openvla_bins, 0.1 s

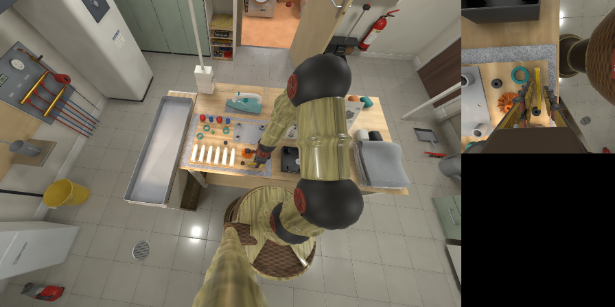R 168 63 971, -1 38 92, -13 92 -38, 23. Base. Camera 993, 0 -38 -92

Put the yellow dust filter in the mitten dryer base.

128 130 131 128 128 128 44 128 128 128
